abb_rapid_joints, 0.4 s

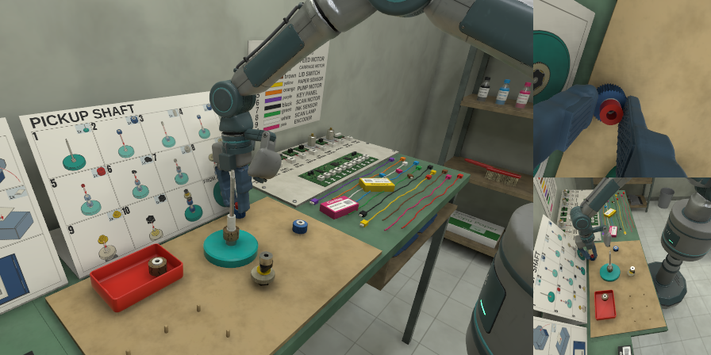R joints -1 60 72 1 55 -83, 675 14 842, -14 2 -99, -98 12 14, 23. Torso joints 221. Base. Camera 283 630 1248, 43 -80 -41, -87 -50 6
MoveAbsJ [-0.8,60.4,71.9,1.3,55.5,-82.9], vmax, fine, tool0;
g_MoveTo 23.2;
Set_torso [221.3];
Set_base [0.0,0.0,0.0];

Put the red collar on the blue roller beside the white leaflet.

MoveAbsJ [-0.8,59.9,72.3,1.4,55.6,-82.9], vmax, fine, tool0;
g_MoveTo 23.3;
Set_base [0.1,0.1,0.0];
